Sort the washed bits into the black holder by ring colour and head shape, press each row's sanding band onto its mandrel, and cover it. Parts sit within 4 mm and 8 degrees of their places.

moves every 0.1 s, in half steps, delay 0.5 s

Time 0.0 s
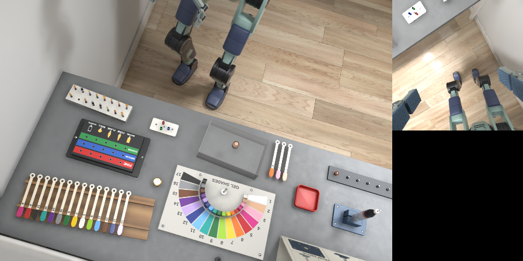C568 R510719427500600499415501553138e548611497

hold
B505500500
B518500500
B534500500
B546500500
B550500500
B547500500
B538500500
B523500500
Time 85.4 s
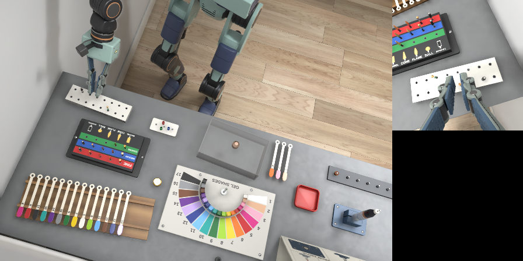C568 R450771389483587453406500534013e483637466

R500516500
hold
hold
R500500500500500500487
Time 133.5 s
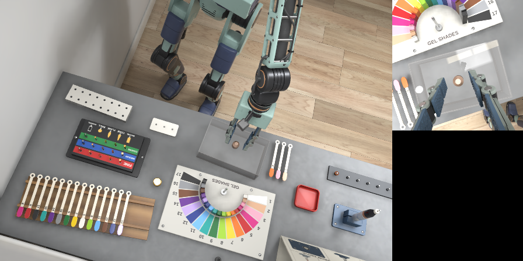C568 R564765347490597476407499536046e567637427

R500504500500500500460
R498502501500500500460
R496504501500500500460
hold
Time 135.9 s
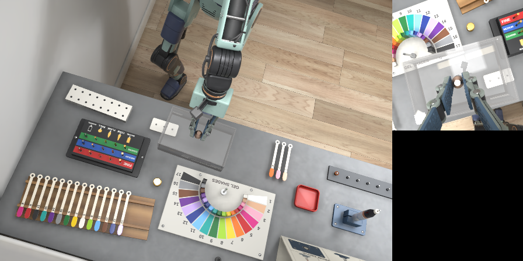C568 R528750347492597475405500532020e545628433

R394500500498498501500
R394498500500496500500
R400500500
R410500499499498502500
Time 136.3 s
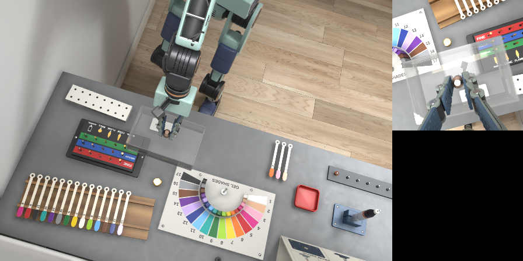C568 R505750347492597476405500531020e532631432

R429504498
R448512499
R468530499
R484542501
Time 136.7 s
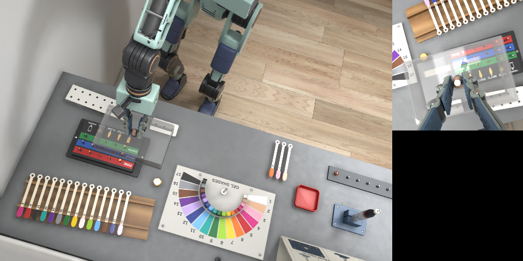C568 R482750346493597476404500528020e518635431

R494538502
R500524500
R502512499
hold
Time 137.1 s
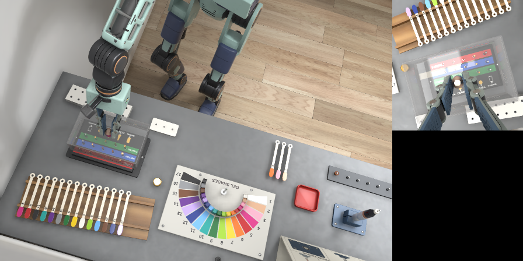C568 R465752346493597475404500527020e509641430

hold
R499496502499498498500
hold
R500498500
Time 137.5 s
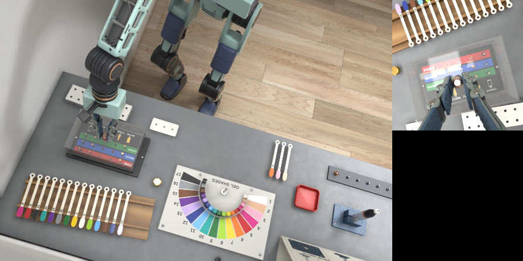C568 R463760346492596475404499527020e507645427

hold
hold
hold
R502498501
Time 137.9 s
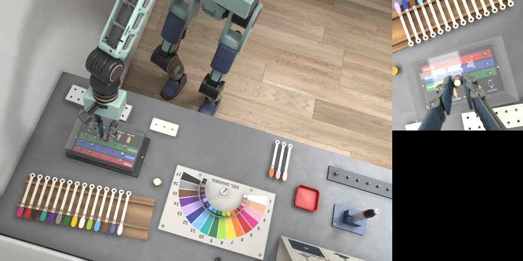C568 R463760346493597475404500527020e506645427

hold
hold
hold
R500508500
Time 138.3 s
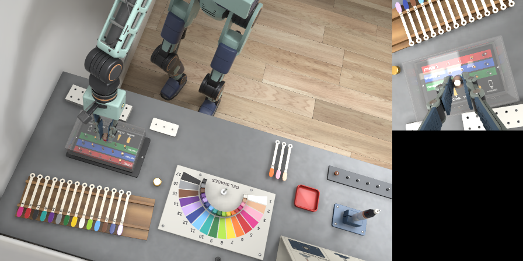C568 R463760346493597475404500526020e506646428

R500516500500502500500
R500520500
R500518500
R500518500
R500518500
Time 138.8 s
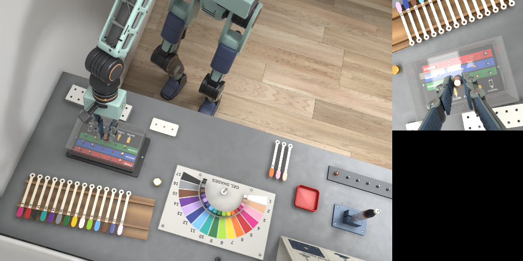C568 R464760346493597475404500526020e506645428

R500516500
R500512500
R501508502
hold
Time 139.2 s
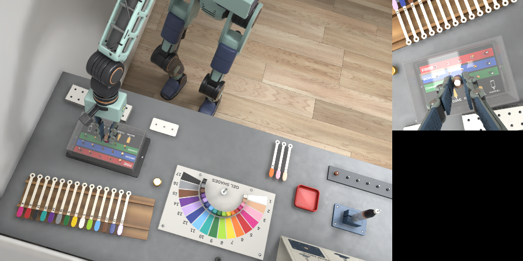C568 R464764346493597475404500527020e506647426

hold
R501504502502500501525
hold
R500504500500500500500
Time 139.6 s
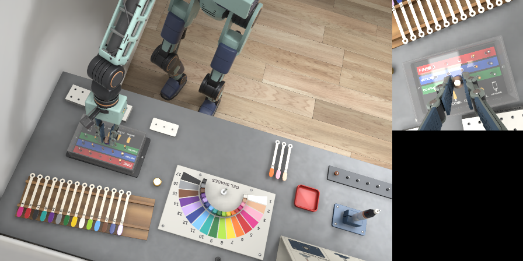C568 R463768346493597475404500527020e505649425

hold
hold
hold
R501492502
R501470502
